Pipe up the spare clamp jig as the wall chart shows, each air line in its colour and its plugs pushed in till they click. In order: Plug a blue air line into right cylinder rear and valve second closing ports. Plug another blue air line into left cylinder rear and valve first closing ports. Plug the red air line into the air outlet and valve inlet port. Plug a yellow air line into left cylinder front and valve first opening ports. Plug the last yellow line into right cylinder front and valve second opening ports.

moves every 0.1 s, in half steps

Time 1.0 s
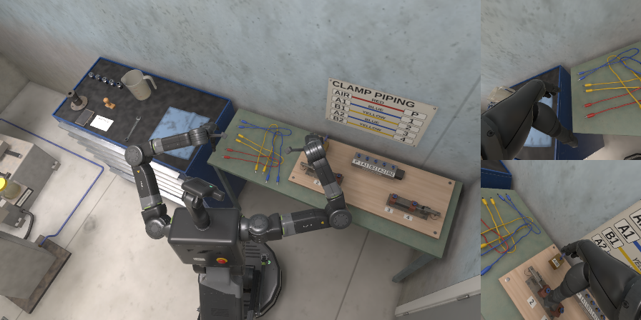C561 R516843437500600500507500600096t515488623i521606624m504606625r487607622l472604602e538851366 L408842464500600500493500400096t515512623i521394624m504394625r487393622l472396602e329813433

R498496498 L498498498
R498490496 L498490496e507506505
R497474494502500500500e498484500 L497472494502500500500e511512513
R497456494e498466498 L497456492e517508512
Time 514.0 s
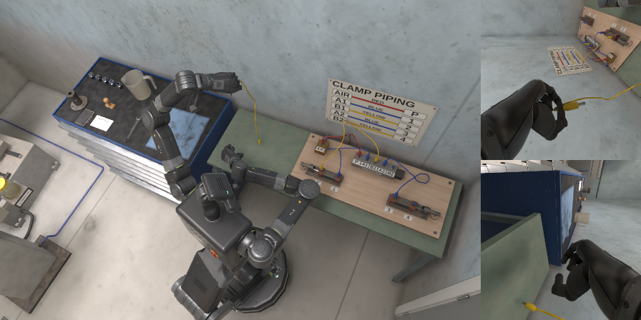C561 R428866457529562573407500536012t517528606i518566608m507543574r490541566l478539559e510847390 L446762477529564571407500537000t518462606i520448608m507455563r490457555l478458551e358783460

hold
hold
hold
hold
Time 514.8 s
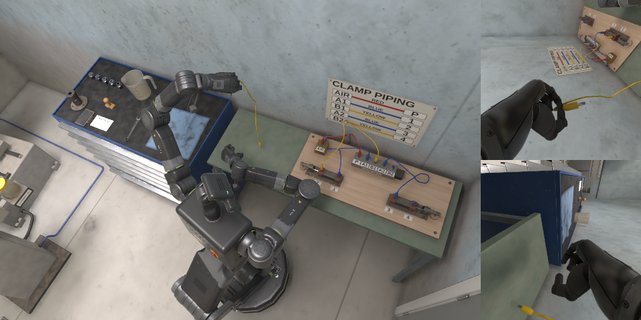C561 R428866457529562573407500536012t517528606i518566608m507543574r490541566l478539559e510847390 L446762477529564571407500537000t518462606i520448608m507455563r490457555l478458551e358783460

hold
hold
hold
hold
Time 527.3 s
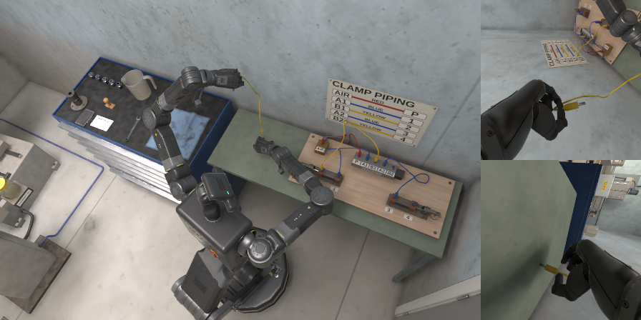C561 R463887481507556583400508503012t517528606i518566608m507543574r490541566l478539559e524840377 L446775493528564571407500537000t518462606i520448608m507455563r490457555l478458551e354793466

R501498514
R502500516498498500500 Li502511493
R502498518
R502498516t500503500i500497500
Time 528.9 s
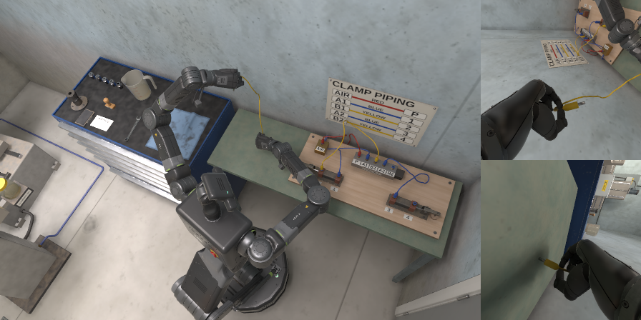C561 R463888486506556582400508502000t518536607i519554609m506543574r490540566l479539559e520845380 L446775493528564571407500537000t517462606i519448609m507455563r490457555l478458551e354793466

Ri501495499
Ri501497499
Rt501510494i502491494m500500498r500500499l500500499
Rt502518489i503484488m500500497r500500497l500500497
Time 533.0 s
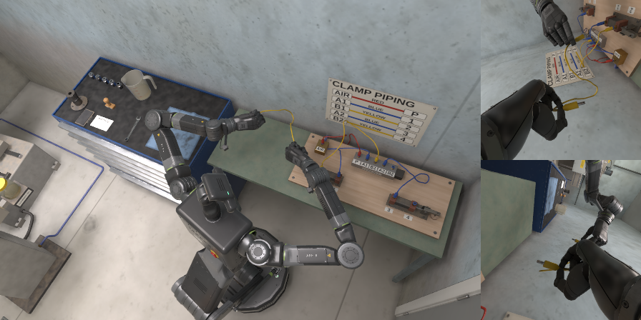C561 R504829437519538591403491524000t518538606i519551607m506545563r490543556l478542551e541826319 L465811469546538581411517543000t517462606i519448609m507455563r490457555l478458551e351806472

R553446430509508505500e490514421 L516534476505502493500
R546450439509508505500e487508433 L512524483503500494500
R537460450507506505500 L509518485504500496500
R527470463504504504500t502520487i504482487 L505514489504500496500
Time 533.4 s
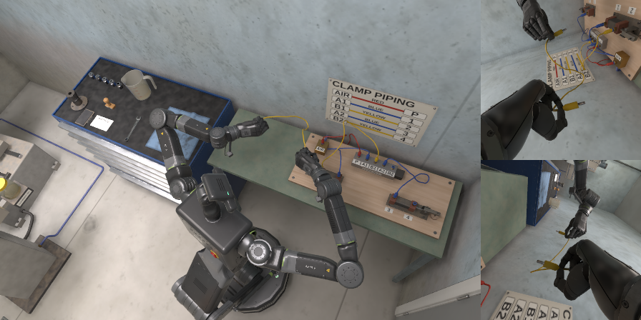C561 R514819425522533592405486528000t518538606i519551607m506545563r490543556l478542551e539828305 L468816465548533581412519544000t517462606i519448609m507455563r490457555l478458551e355807474

R516482478t502516490i503485490m500501499r500501499 L503512492
R505490491502502500500t501512494i502489494l500501499 L502506496
Rt501511494i502490494
hold
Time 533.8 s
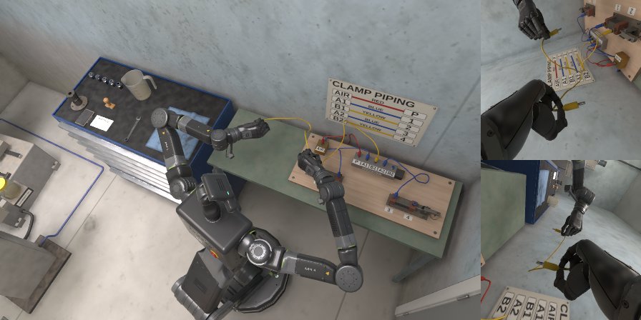C561 R516817423523532592405485529000t518538607i519552608m506546562r490544555l478543550e538829302 L469817465548533582412520544000t517462606i519448609m507455563r490457555l478458551e356808475

Rl500499501
Rm500500501
Rr500500501
L498498500
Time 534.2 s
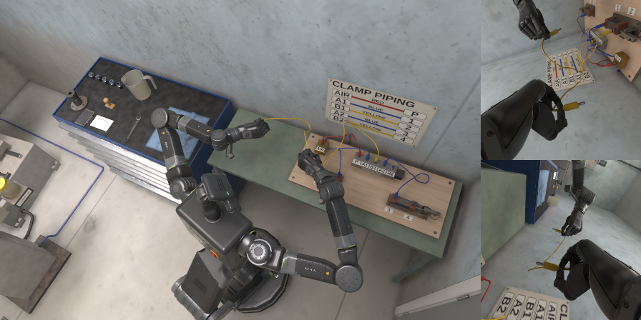C561 R516817423523532592405485529000t518538607i519552608m506546562r490543556l477542551e538829302 L469817465548533582412520544000t517462606i519448609m507455563r490457555l478458551e356808475

R498498502l501500500 L496498502
hold
hold
hold
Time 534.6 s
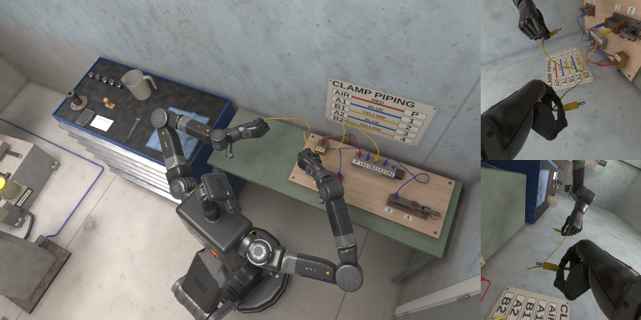C561 R515817424523532592405485529000t518538607i519552608m506546563r490543556l478542551e538829302 L469817465548532582412520544000t517462606i519448609m507455563r490457555l478458551e356808475

hold
hold
hold
hold
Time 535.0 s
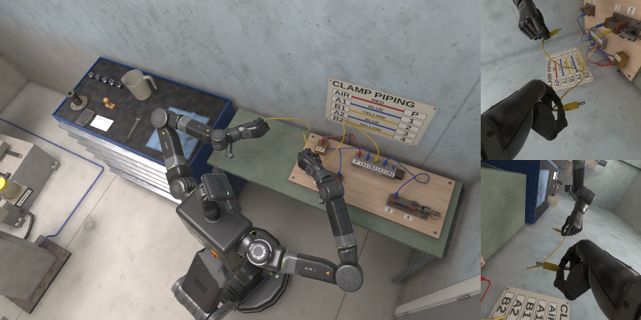C561 R516817424523532592405485529000t518538607i519552608m506546563r490543556l478542551e538829302 L469817465548533582412520544000t517462606i519448609m507455563r490457555l478458551e356808475

B502495493
B507484479
B512472462
B515461448
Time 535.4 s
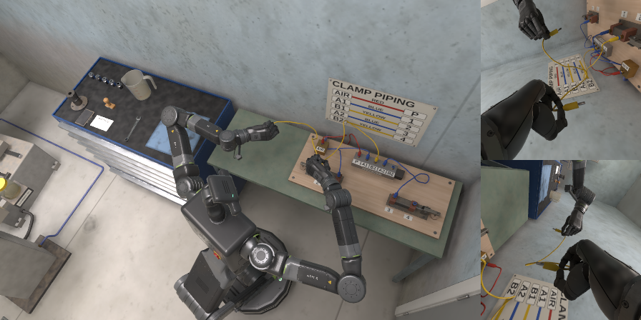C561 R528817412531532590408486537000t518538607i519552608m506546563r490543556l478542551e541829292 L484817458555532577416520551000t517462606i519448609m507455563r490457555l478458551e370808476

B518453438
L506498495502500500500 B519450435
B519450434
B516456440
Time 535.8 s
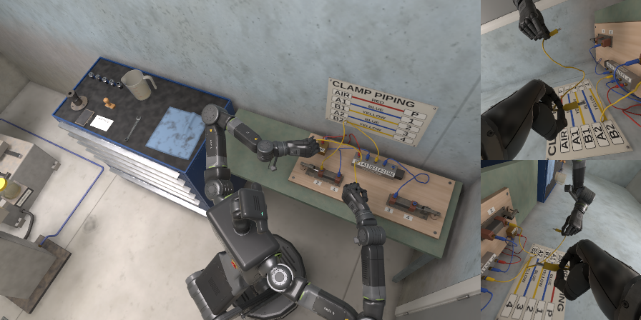C561 R560818379547532582417485554000t518538607i519552608m506546563r490543556l478542551e548829260 L526818431569532565428519566000t517462606i519448609m507455563r490457555l478458551e414809473

L490496501 B514463450
B510474465
B506486481
hold
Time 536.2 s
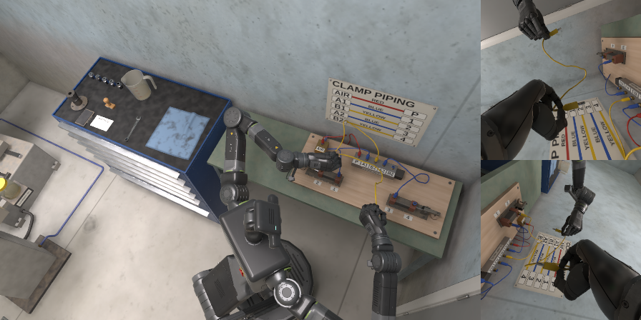C561 R571818361554532578422485561000t518538607i519552608m506546563r490543556l478542551e548829240 L542817416574532559434519573000t517462606i519448609m507455563r490457555l478458551e439809467

hold
hold
hold
hold
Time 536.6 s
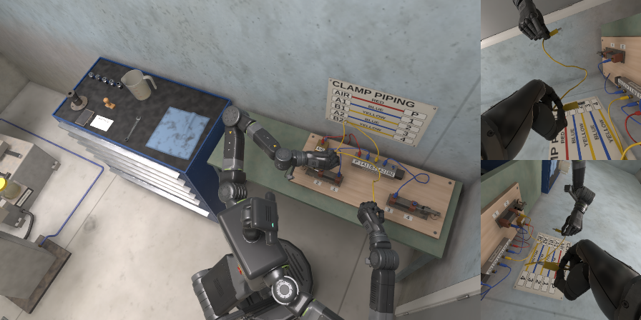C561 R570817362554532577422485561000t518538607i519552608m506546563r490543556l478542551e548829240 L541817418574532559434520572000t517462606i519448609m507455563r490457555l478458551e439809467

hold
hold
hold
hold
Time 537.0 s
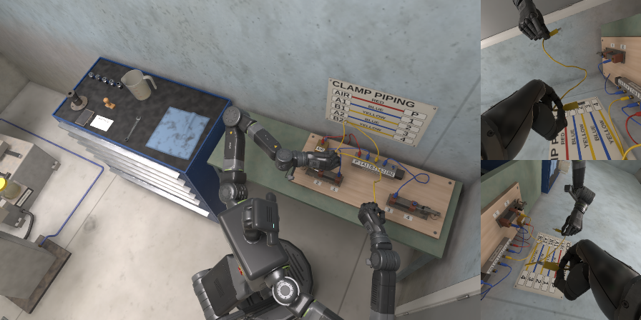C561 R570817362554532577422485561000t518538607i519552608m506546563r490543556l478542551e548829240 L541817418574532559434520572000t517462606i519448609m507455563r490457555l478458551e440809467

hold
hold
hold
hold
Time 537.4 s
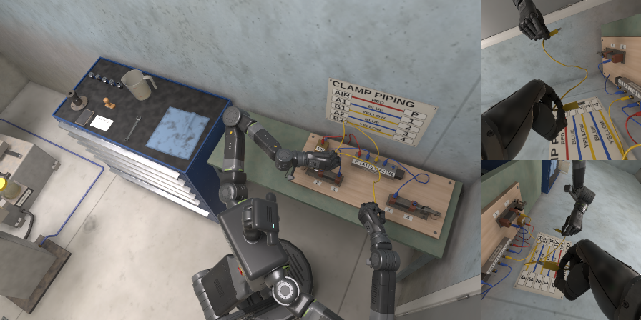C561 R570817362554532577422485561000t518538607i519552608m506546563r490543556l478542551e548829240 L541817417574532559434520572000t517462606i519448609m507455563r490457555l478458551e440809467

R498498500
hold
hold
hold
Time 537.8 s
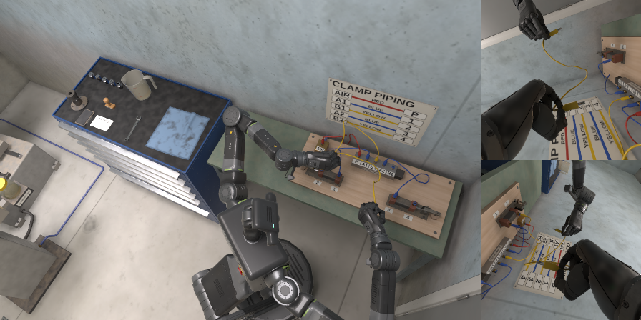C561 R570817362554532577422485561000t518538607i519552608m506546563r490543556l478542551e548829240 L541817418574532559434520572000t517462606i519448609m507455563r490457555l478458551e440809467

hold
hold
hold
hold
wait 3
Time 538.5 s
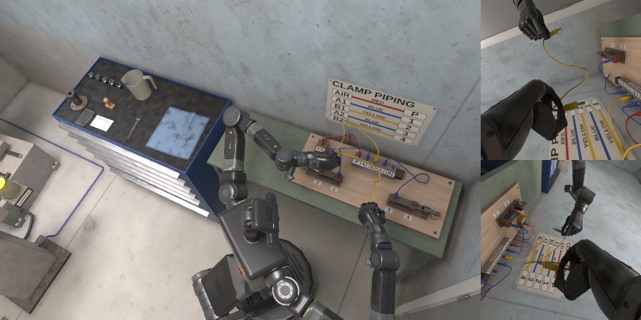C561 R570817362554532577422485561000t518538607i519552608m506546563r490543556l478542551e548829240 L541817418574532559434520572000t517462606i519448609m507455563r490457555l478458551e440809467

hold
hold
hold
hold
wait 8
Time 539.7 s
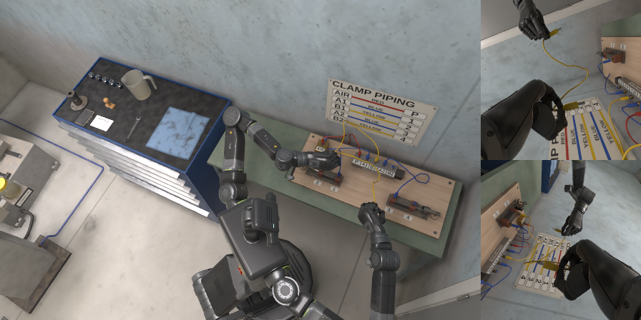C561 R570817362554532577422485561000t518538607i519552608m506546563r490543556l478542551e548829240 L541817418574532559434520572000t517462606i519448609m507455563r490457555l478458551e440809467

hold
hold
hold
hold
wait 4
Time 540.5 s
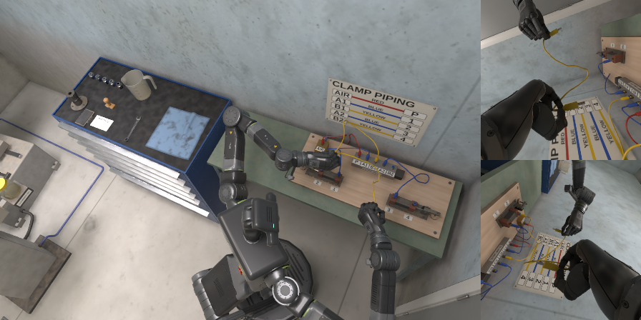C561 R570817362554532577422485561000t518538607i519552608m506546563r490543556l478542551e548829240 L541817418574532559434520572000t517462606i519448609m507455563r490457555l478458551e440809467

hold
hold
hold
hold
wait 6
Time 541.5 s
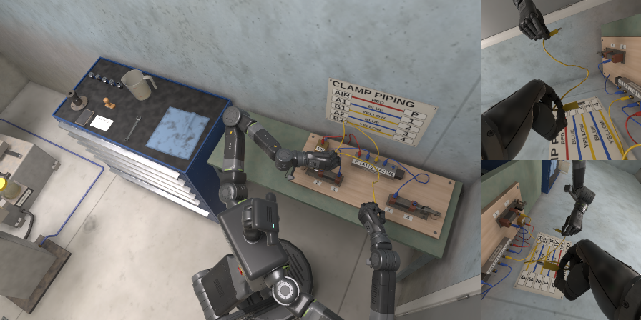C561 R570817362554532577422485561000t518538607i519552608m506546563r490543556l478542551e548829240 L541817418574532559434520572000t517462606i519448609m507455563r490457555l478458551e440809467

hold
hold
hold
hold
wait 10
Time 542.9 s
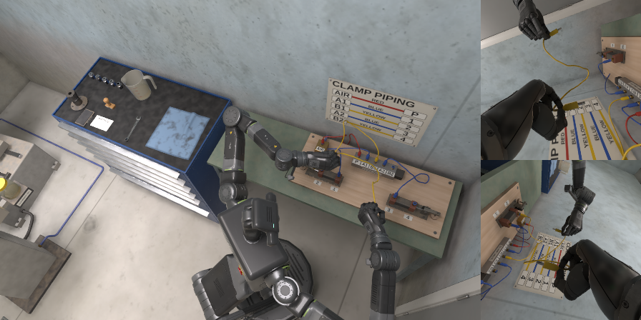C561 R570817362554532577422485561000t518538607i519552608m506546563r490543556l478542551e548829240 L541817418574532559434520572000t517462606i519448609m507455563r490457555l478458551e440809467

hold
hold
hold
hold
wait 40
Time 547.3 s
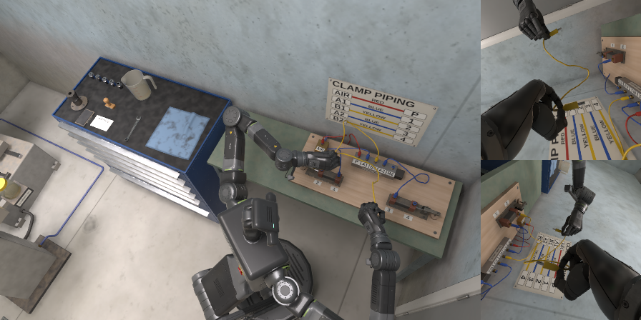C561 R570817362554532577422485561000t518538607i519552608m506546563r490543556l478542551e548829240 L541817418574532559434520572000t517462606i519448609m507455563r490457555l478458551e440809467

hold
hold
hold
hold
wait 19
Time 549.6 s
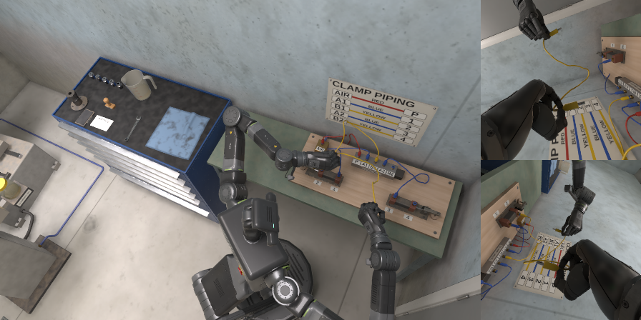C561 R570817362554532577422485561000t518538607i519552608m506546563r490543556l478542551e548829240 L541817418574532559434520572000t517462606i519448609m507455563r490457555l478458551e440809467

hold
hold
hold
hold
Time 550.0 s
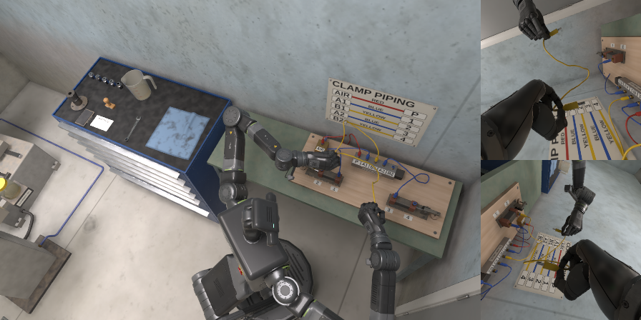C561 R570817362554532577422485561000t518538607i519552608m506546563r490543556l478542551e548829240 L541817418574532559434520572000t517462606i519448609m507455563r490457555l478458551e440809467

hold
hold
hold
hold
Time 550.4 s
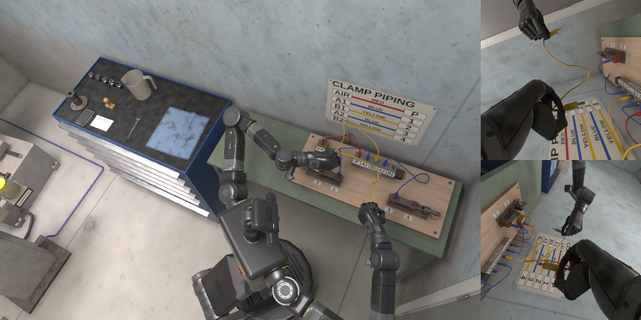C561 R570817362554532577422485561000t518538607i519552608m506546563r490543556l478542551e548829240 L541817418574532559434520572000t517462606i519448609m507455563r490457555l478458551e440809467

hold
hold
hold
hold
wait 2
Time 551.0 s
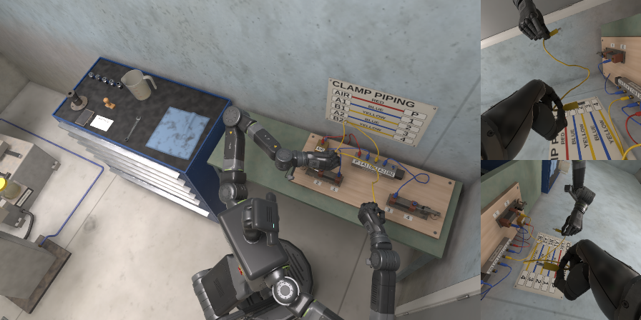C561 R570817362554532577422485561000t518538607i519552608m506546563r490543556l478542551e548829240 L541817418574532559434520572000t517462606i519448609m507455563r490457555l478458551e440809467

hold
hold
hold
hold
hold
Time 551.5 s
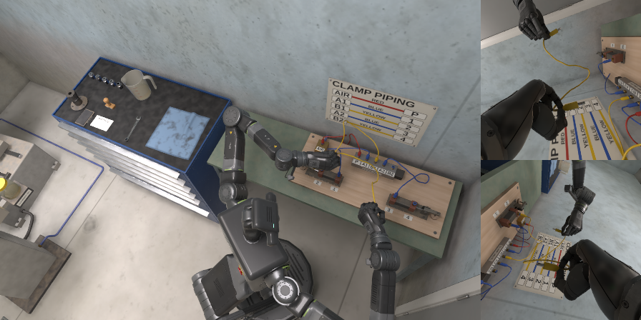C561 R570817362554532577422485561000t518538607i519552608m506546563r490543556l478542551e548829240 L541817418574532559434520572000t517462606i519448609m507455563r490457555l478458551e440809467

hold
R506500503 L510500503500496500500
R517500506500498500500 L527502505500492500500
R531502511500494502500 L549506509500484500500
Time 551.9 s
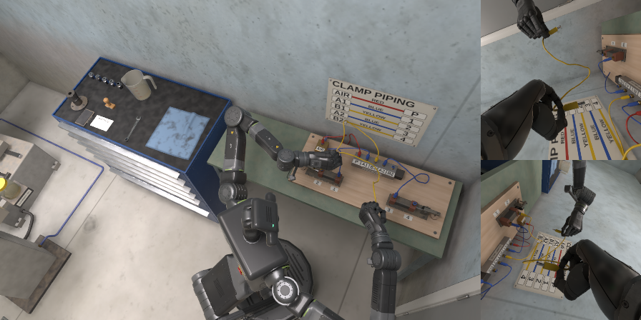C561 R571818362554532578422486561000t518538607i519552608m506546563r490543556l478542551e549829241 L543817418573532560433520571000t517462606i519448609m507455563r490457555l478458551e443808466

R544506516502494502500 L572508515500476500500
R554510519502492502500 L592512517502470502500e599478464
R562510522502492502500 L602516516502468502500t502487493i503513491
R569512523502492502500 L603522510502470500500t502485491i503515489
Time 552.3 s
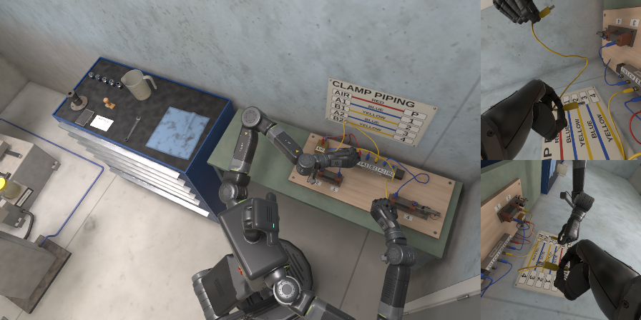C561 R583820367549532581419483556000t518538607i519552608m506546563r490543556l478542551e554833249 L562820422558532575419519555000t517462606i519448609m507455563r490457555l478458551e463805460

R571516527500492502500e530516555 L601532506500472500500t503483489i504516487
R571520527500492502500e528512558 L596540499500476500500t503481488i504518486
R569526527502494500500e526514560 L594544491502480498500t503479486i504519484
R569532527502496500500 L591550489502482498500i505520483
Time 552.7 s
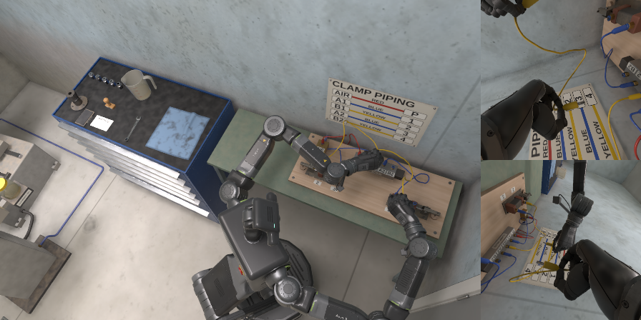C561 R599825373543532584416482550000t518538607i519552608m506546563r490543556l478542551e560837261 L583829423543532584410518539000t518461606i519449608m507455563r490457555l478458551e484808447

R569532529502496500500 L588554491500484500500e576536432
R565536530500496502500e520526576 L577562505500488500500t503479486e561540444
R561538530500496500500 L566568516500492498500i505520484e548548455
R555542529500498500500t501513492i502488492 L555576527e533552471
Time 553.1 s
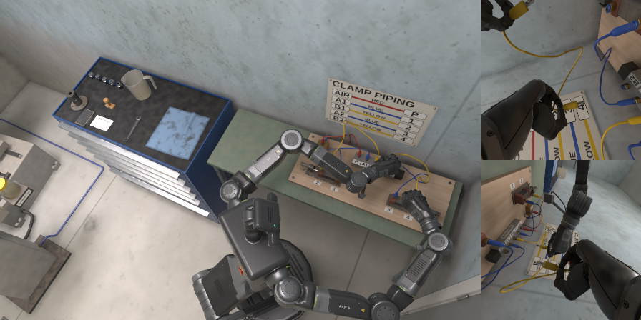C561 R614833379540532586414480547000t518538607i519552608m506546563r490543556l478542551e564841277 L600842423534532588406518530000t518461606i519449608m507455563r490457555l478458551e498817435

R551544527500498500500t502516490i503486490e508516582 L543580530
R541554524t502517489i503485489 L531576527
R532562523t502518488i503484488 L522568520
R524560516500500500500t502519488i503483488 L515550511t503481487i505519485
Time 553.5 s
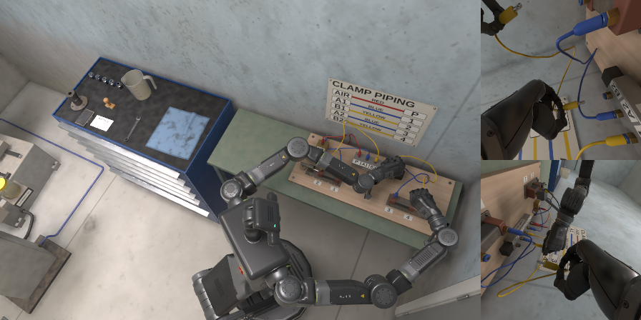C561 R624845384538532587413480546000t518538606i519551607m506546563r490543556l478542551e564845292 L608859429534532588406518530000t518461606i519449608m507455563r490457555l478458551e502827432

R513558513t502519487i504483487 L509534505t503483489i504517487
R505556512 L507520509t502487492i503513490m500500499r500499499l500499499
R501548510t502520487i504482487 L507512513500500500500t501490495i502510493
R497536508i504482487 L509504513
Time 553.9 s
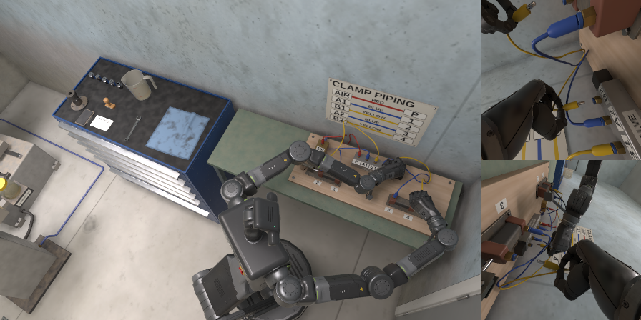C561 R626857387538532587413480545000t518538606i519551607m506546563r490543556l478542551e563848299 L611865431534532588406518530000t518461606i519448608m507455562r490456555l478457550e503832430

R497528506t502520486 L509500513i502511493r500500501l501501501
R496518504t503521486i505481486 L505498510m500500501
R494510503 L501496506
R494502501t503522485i505481485
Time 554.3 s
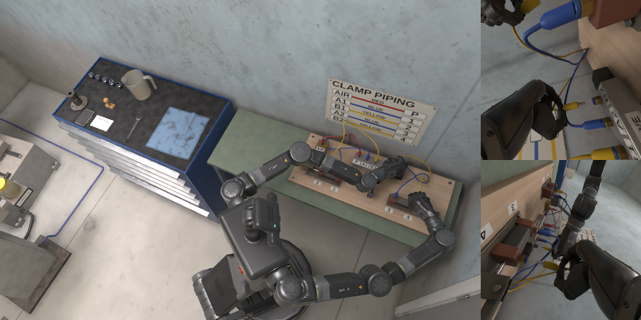C561 R626862388538532587413480545000t518538606i519551607m506546563r490543556l478542551e563850301 L613865433534532588406518530000t518461606i519448609m507455562r490456556l478458551e504832429

L498496502
hold
hold
hold
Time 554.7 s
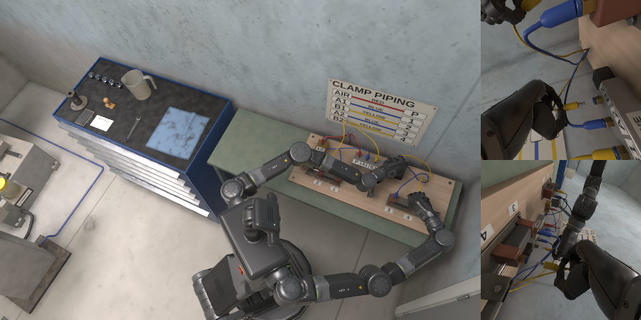C561 R626863388538532587413480546000t518539606i519551607m506546563r490543556l478542551e563850300 L613865433534532588406518530000t518461606i519448609m507455563r490456556l478458551e504832429

hold
hold
R494496501
hold
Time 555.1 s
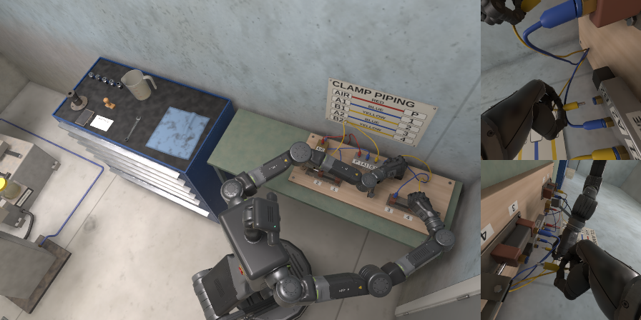C561 R626863388538532587413480546000t518539606i519551607m506546563r490543556l478542551e563851300 L613865433534532588406518530000t518461606i519448609m507455563r490456556l478458551e504832429

hold
hold
hold
hold
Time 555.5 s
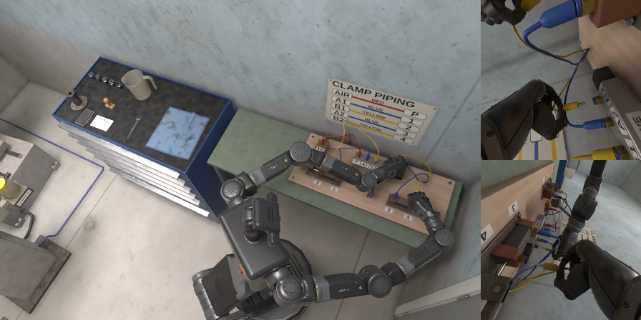C561 R626863388538532587413480546000t518539606i519551607m506546563r490543556l478542551e563851300 L613865433534532588406518530000t518461606i519448609m507455563r490456556l478458551e504832429

hold
hold
hold
hold
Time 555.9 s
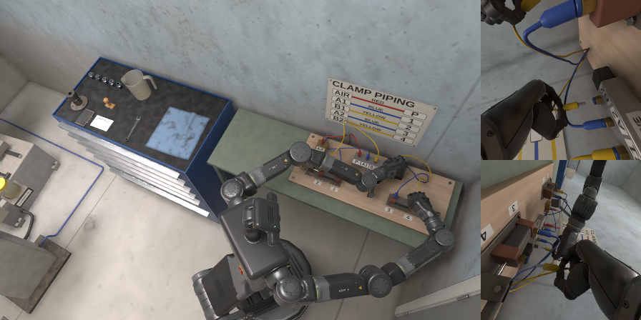C561 R626863388538532587413480546000t518539606i519551607m506546563r490543556l478542551e563851300 L613865433534532588406518530000t518461606i519448609m507455563r490456556l478458551e504832429

hold
hold
hold
hold
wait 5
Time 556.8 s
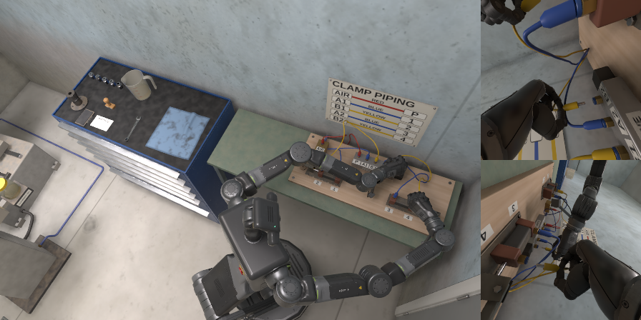C561 R626863388538532587413480546000t518539606i519551607m506546563r490543556l478542551e563851300 L613865433534532588406518530000t518461606i519448609m507455563r490456556l478458551e504832429

hold
hold
hold
hold
hold
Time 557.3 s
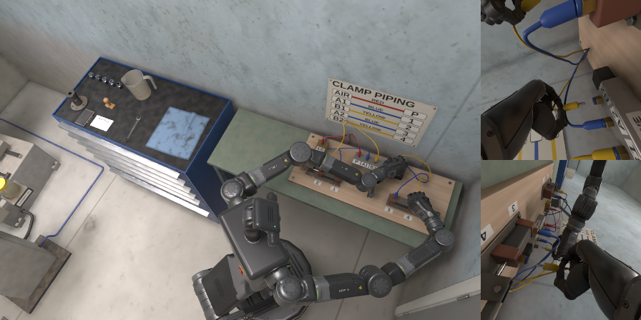C561 R626863388538532587413480546000t518539606i519551607m506546563r490543556l478542551e563851300 L613865433534532588406518530000t518461606i519448609m507455563r490456556l478458551e504832429

hold
hold
hold
hold
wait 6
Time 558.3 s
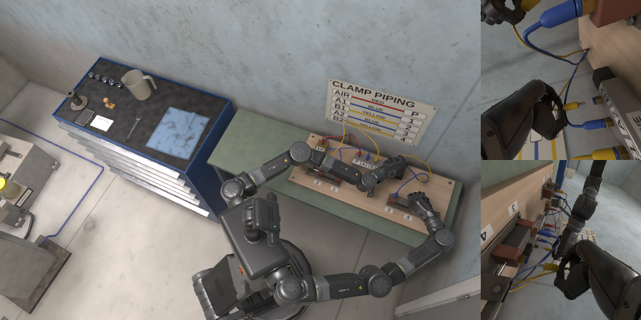C561 R626863388538532587413480546000t518539606i519551607m506546563r490543556l478542551e563851300 L613865433534532588406518530000t518461606i519448609m507455563r490456556l478458551e504832429

hold
hold
hold
hold
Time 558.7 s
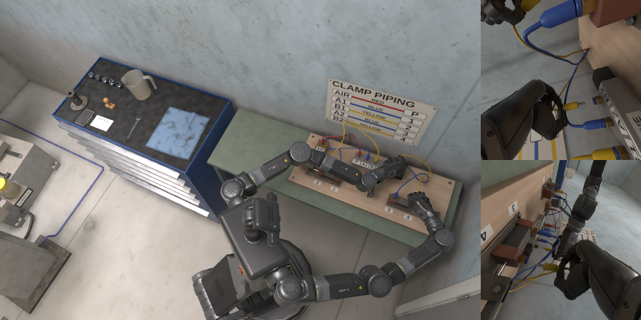C561 R626863388538532587413480546000t518539606i519551607m506546563r490543556l478542551e563851300 L613865433534532588406518530000t518461606i519448609m507455563r490456556l478458551e504832429

hold
hold
hold
hold
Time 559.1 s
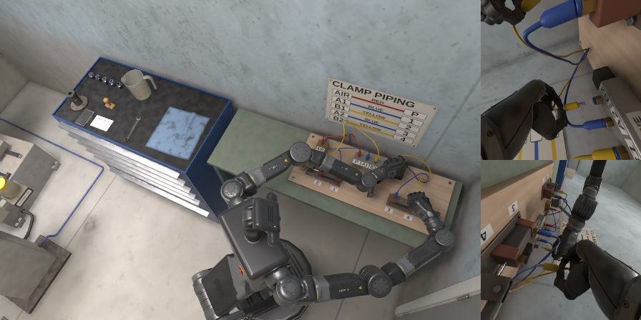C561 R626863388538532587413480546000t518539606i519551607m506546563r490543556l478542551e563851300 L613865433534532588406518530000t518461606i519448609m507455563r490456556l478458551e504832429

hold
hold
hold
hold
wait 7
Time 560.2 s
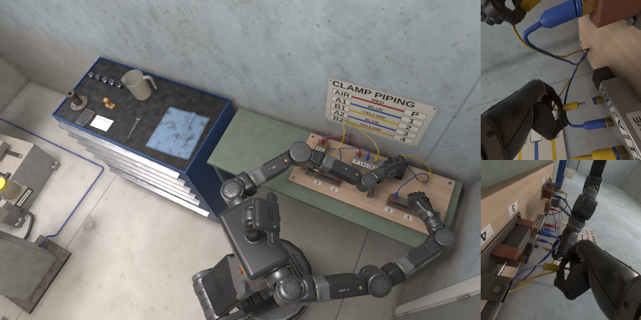C561 R626863388538532587413480546000t518539606i519551607m506546563r490543556l478542551e563851300 L613865433534532588406518530000t518461606i519448609m507455563r490456556l478458551e504832429

hold
hold
hold
hold
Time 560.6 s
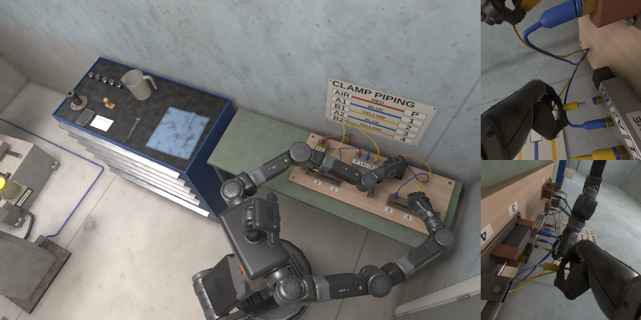C561 R626863388538532587413480546000t518539606i519551607m506546563r490543556l478542551e563851300 L613865433534532588406518530000t518461606i519448609m507455563r490456556l478458551e504832429

hold
hold
hold
hold
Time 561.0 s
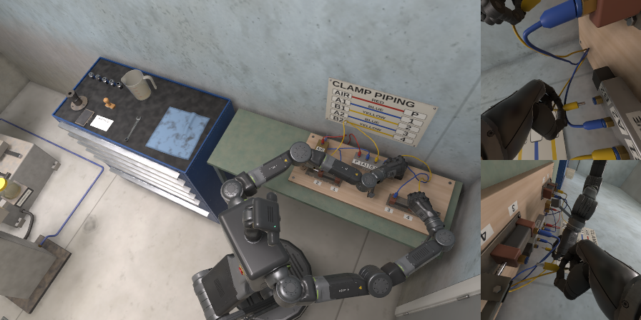C561 R626863388538532587413480546000t518539606i519551607m506546563r490543556l478542551e563851300 L613865433534532588406518530000t518461606i519448609m507455563r490456556l478458551e504832429

hold
hold
hold
hold
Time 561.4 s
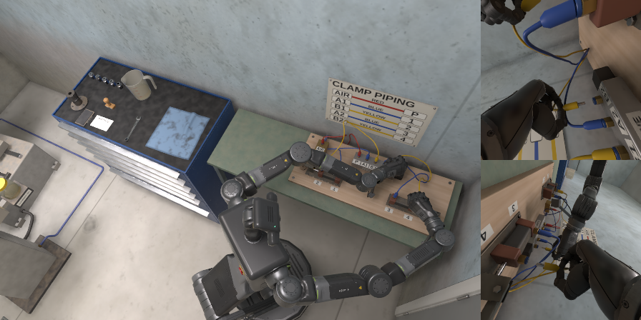C561 R626863388538532587413480546000t518539606i519551607m506546563r490543556l478542551e563851300 L613865433534532588406518530000t518461606i519448609m507455563r490456556l478458551e504832429

hold
hold
hold
hold
